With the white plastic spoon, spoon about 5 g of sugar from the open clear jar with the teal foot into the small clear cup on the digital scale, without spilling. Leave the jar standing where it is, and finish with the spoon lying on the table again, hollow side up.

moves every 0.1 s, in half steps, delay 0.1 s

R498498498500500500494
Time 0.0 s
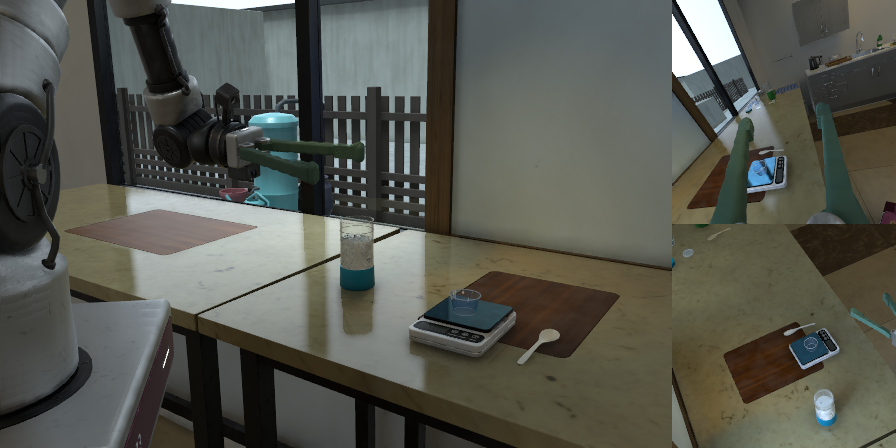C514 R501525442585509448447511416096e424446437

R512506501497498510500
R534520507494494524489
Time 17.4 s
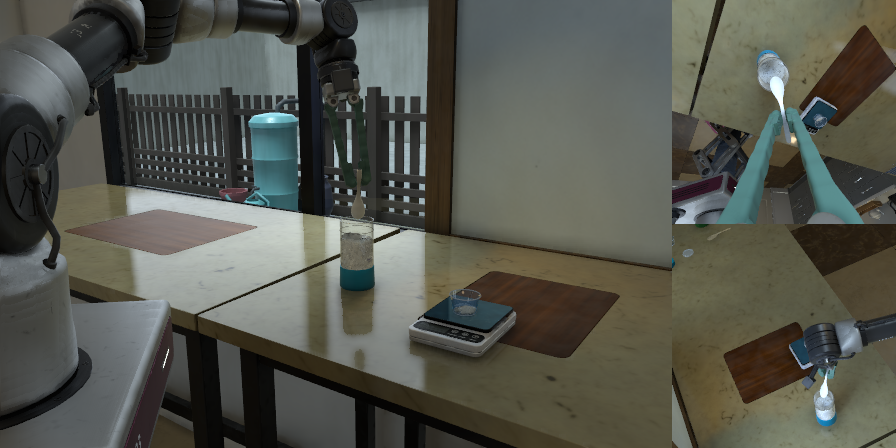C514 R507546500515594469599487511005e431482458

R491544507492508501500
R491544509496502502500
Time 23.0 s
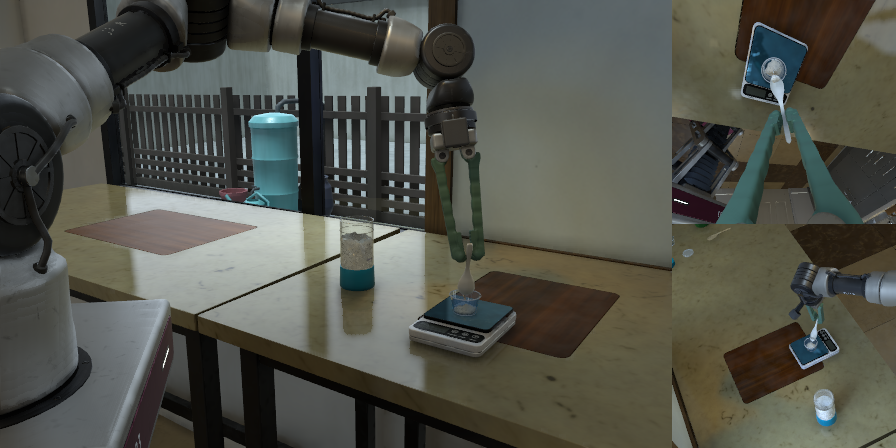C514 R543558448510595469599488495005e448481455

R497492510480500502500
hold
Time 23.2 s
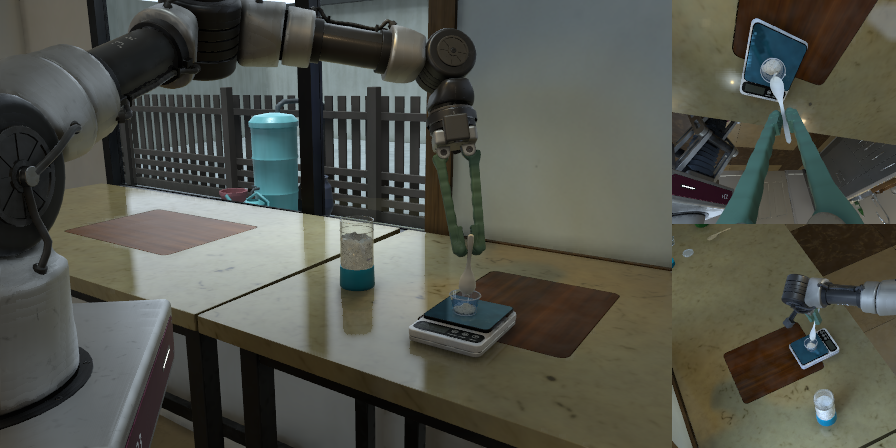C514 R543557449509591460599489496005e449485456

R496498500
hold
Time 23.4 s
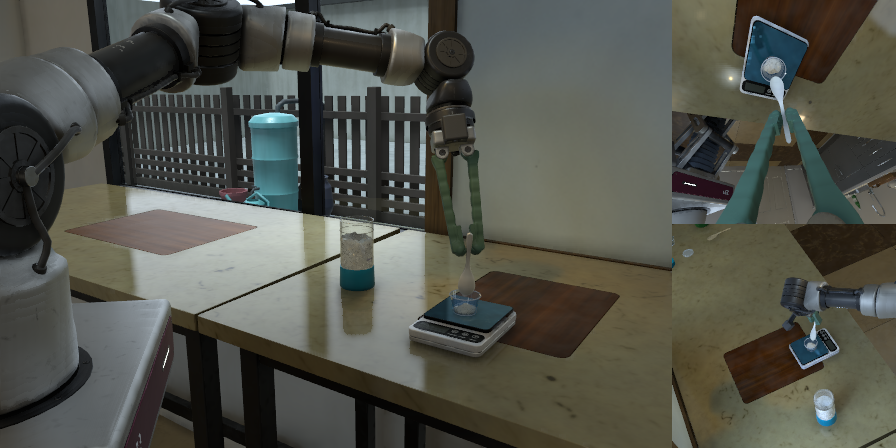C514 R543557449509591461599489496005e449485456

hold
hold
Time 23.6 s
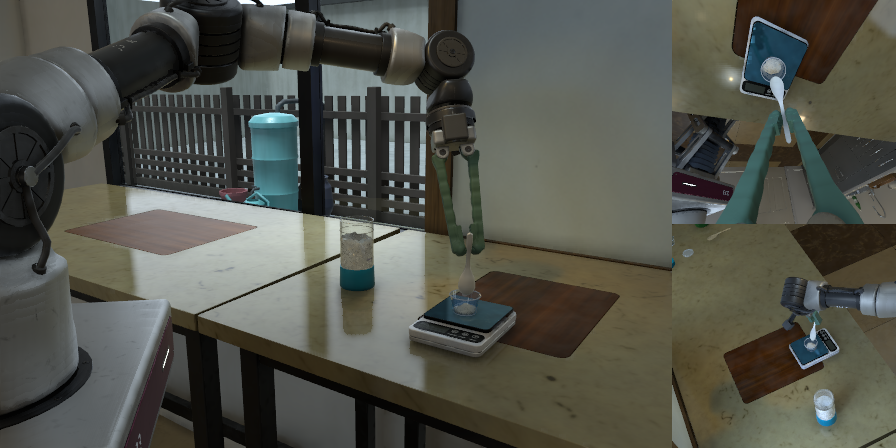C514 R543557449509592461599489496005e449485456

R493486489514508497500
R494474481529516494500
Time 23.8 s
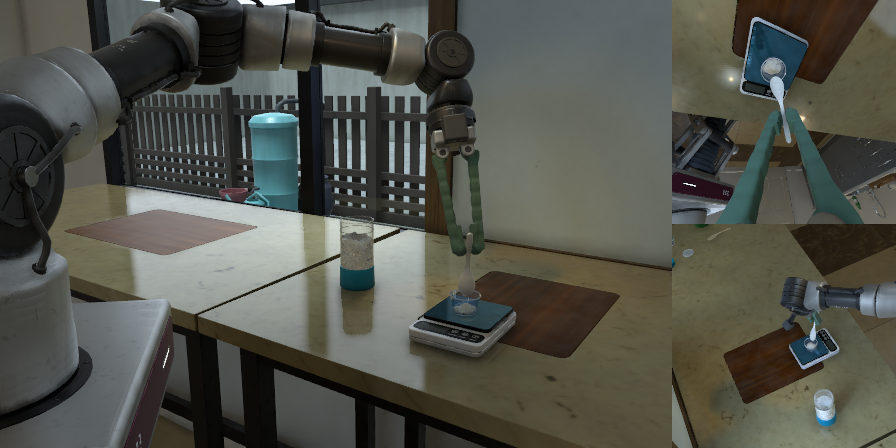C514 R543556448509594467599488491005e449483455

R504478478533520493500
R520490480533520493500
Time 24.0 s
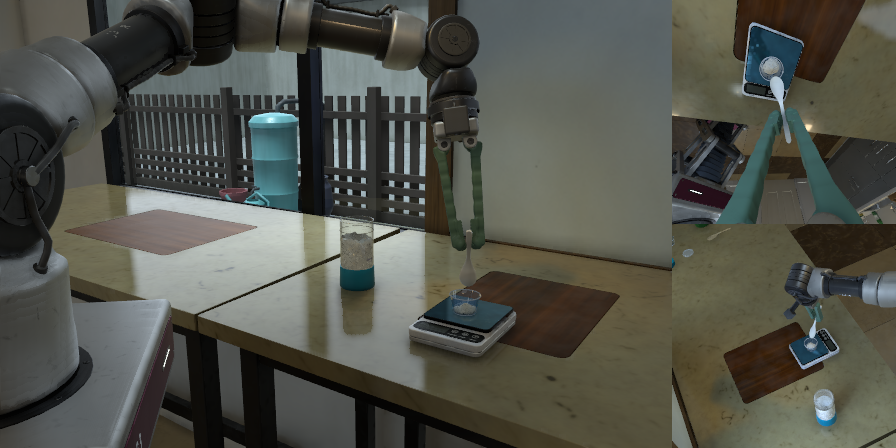C514 R544554446509597476598487484005e448476453

R534502481531520495500
R540506479533520495500
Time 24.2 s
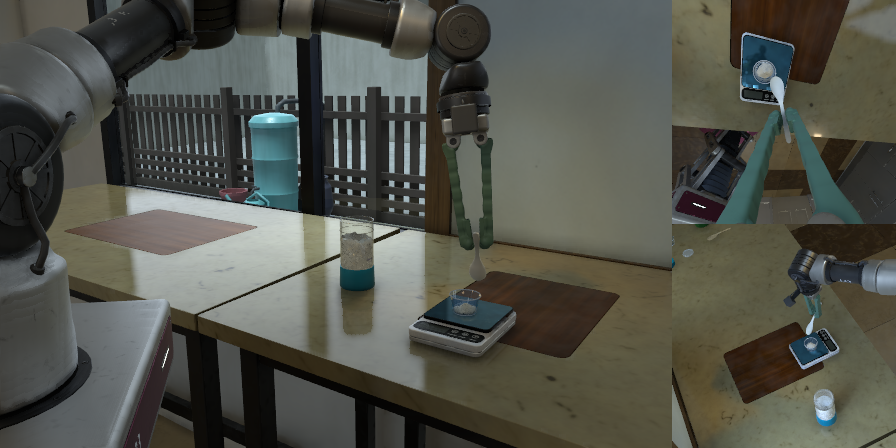C514 R549555443509599490595488473005e452472450

R534510479533520493500
R528512482533520491500e563500471
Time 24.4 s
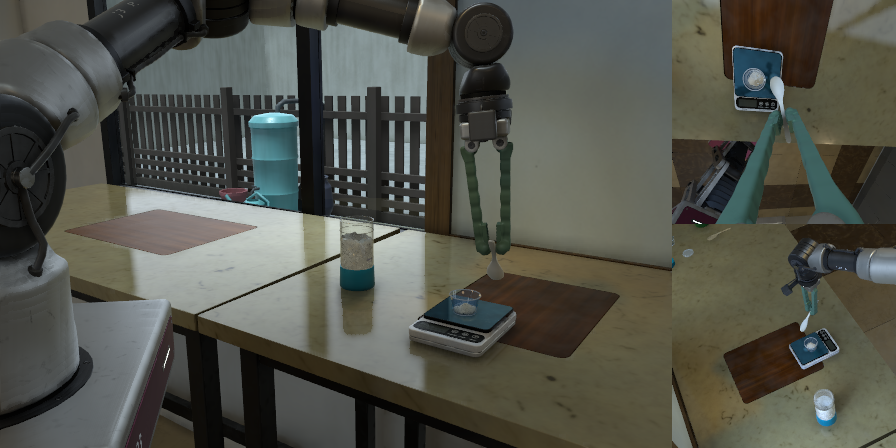C514 R552556442511599499593490466005e456469446

R527516486531520491500
R525522490529520492500
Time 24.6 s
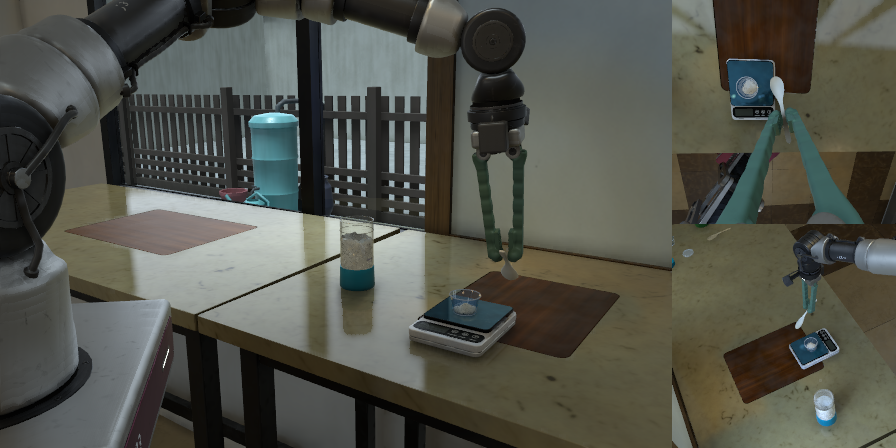C514 R555558440514599510590491458005e459467444

R525528490529522490500
R525532490529522488500
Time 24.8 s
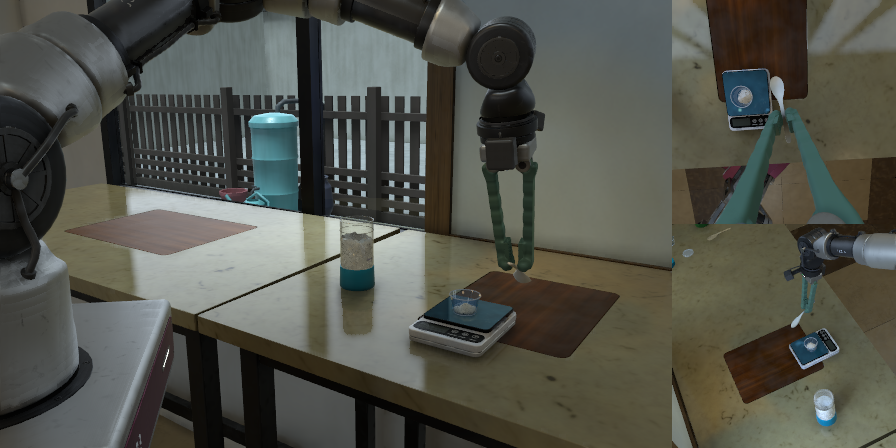C514 R559561439518596519586494450005e462465441

R523536494529522488500
R518542496531518487500e560528481
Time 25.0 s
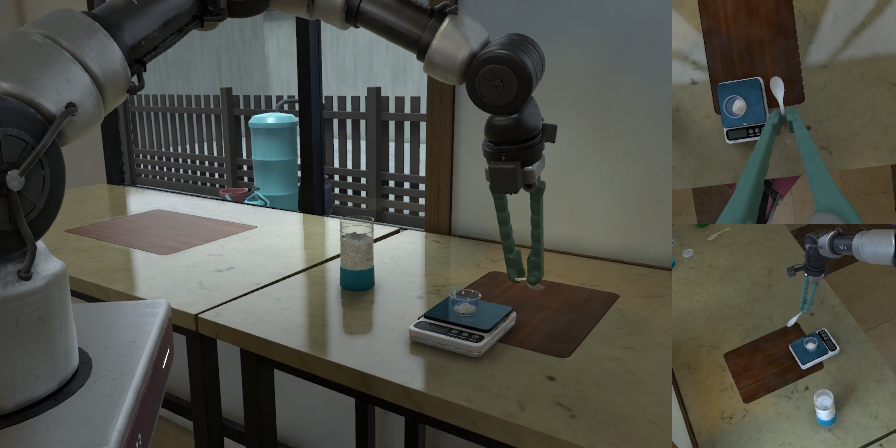C514 R562567438526592530580497440005e466464439

R510550495532512483500e559536485
R504556496530508480500e561546487
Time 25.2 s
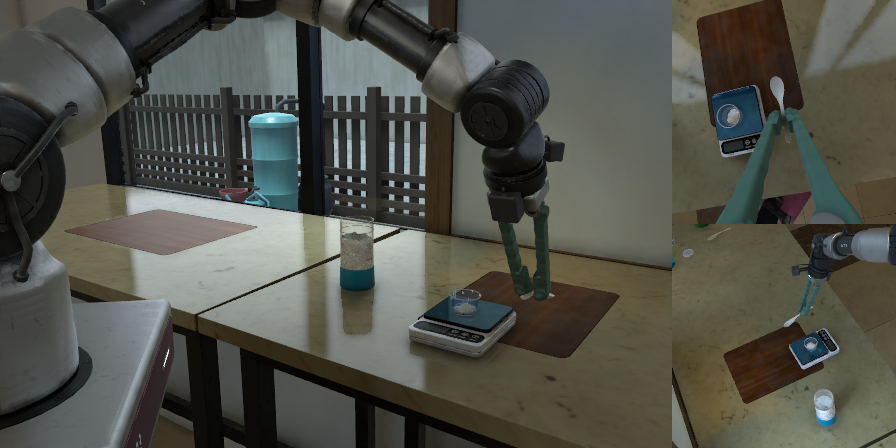C514 R563573438533586540578499437005e469466437

R500566496528506480500e565566495
R498574498526502480500e566586502
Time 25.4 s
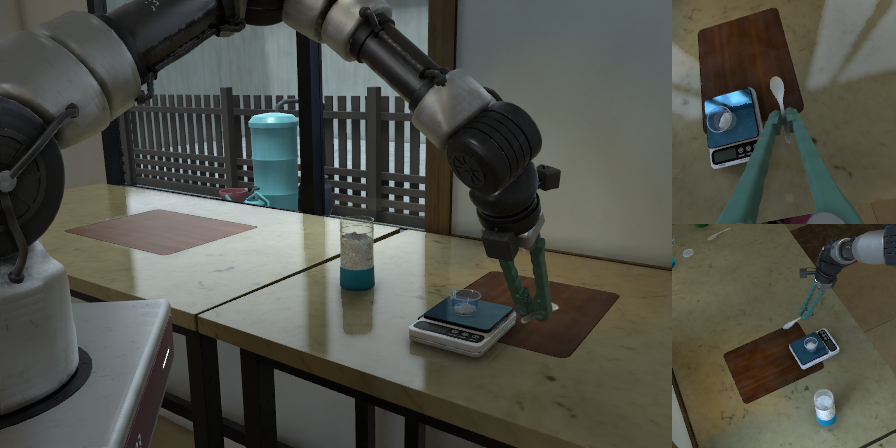C514 R564579438538580546577500436005e474470437

R498554498515500487500
R498532498
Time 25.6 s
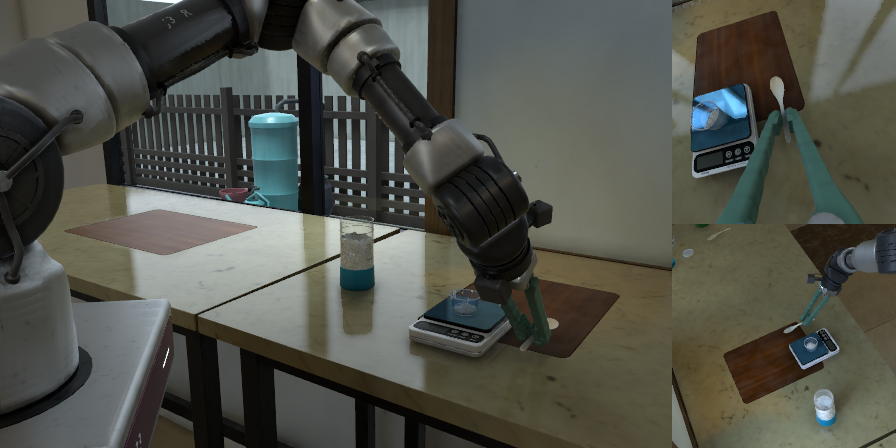C514 R564586437542575551577500436005e478477438

R496510500
hold
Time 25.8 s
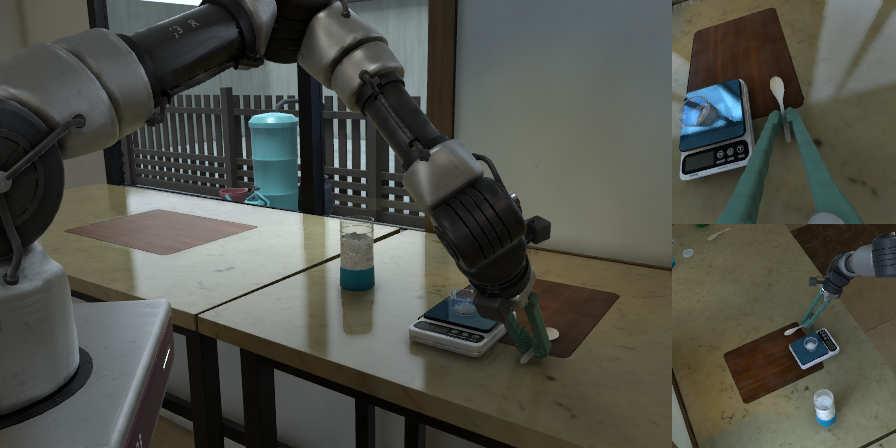C514 R564587437542575551577500436005e478478438

hold
R498498500500500500516
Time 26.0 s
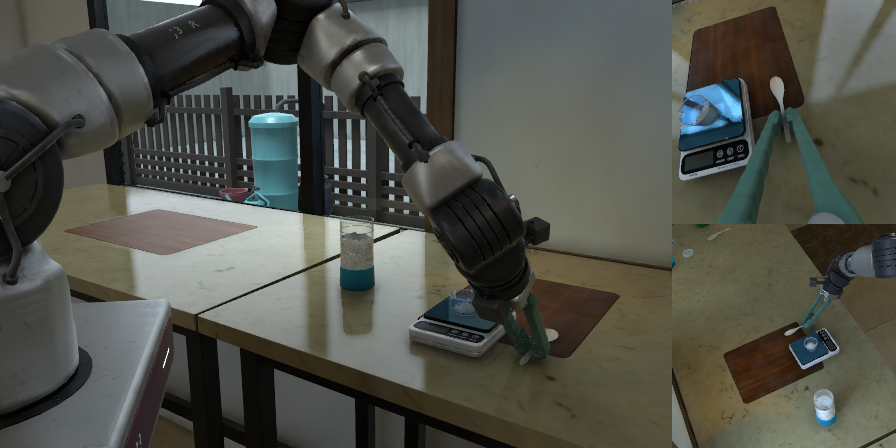C514 R564587437542575551577500436005e478478438

hold
hold
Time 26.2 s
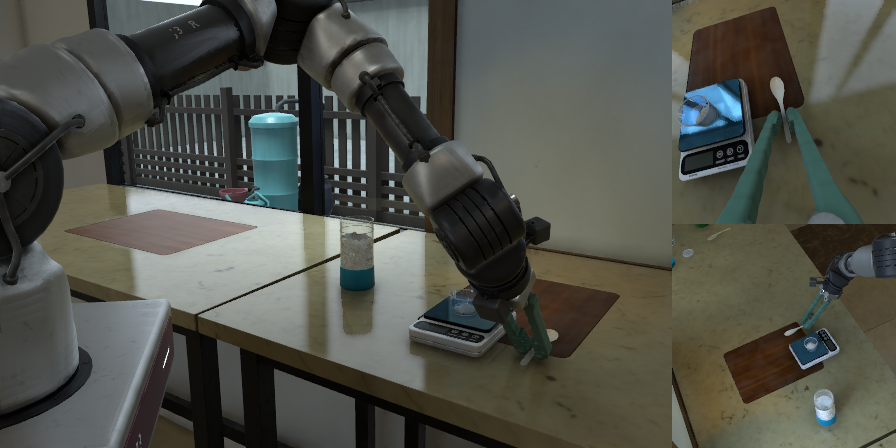C514 R564587437542575551577500436022e478478438

hold
R496478500500500498506
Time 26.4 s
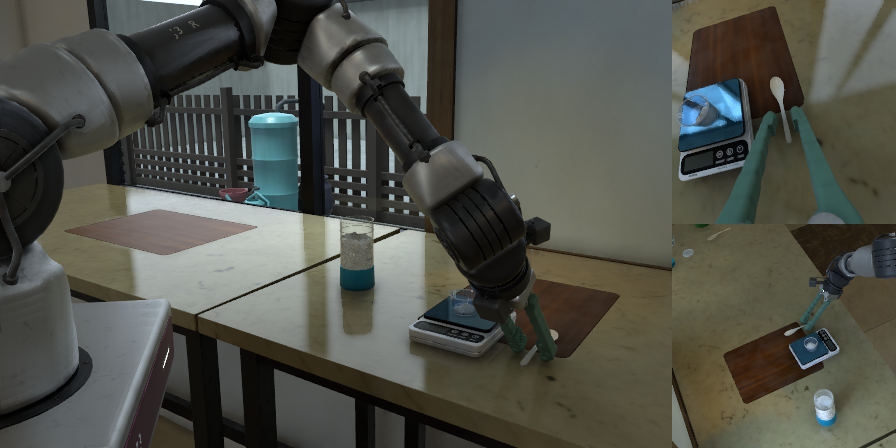C514 R564587437542575551577500436022e478478438

R496442502
R492414495498500502527
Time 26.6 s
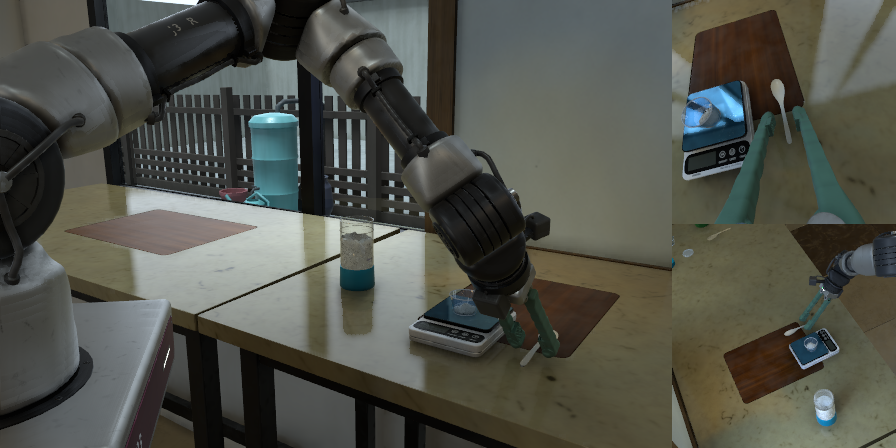C514 R564582438543575551577500436028e476474437

R483402485494500505500e484442475
R474404472489500509540e478442474
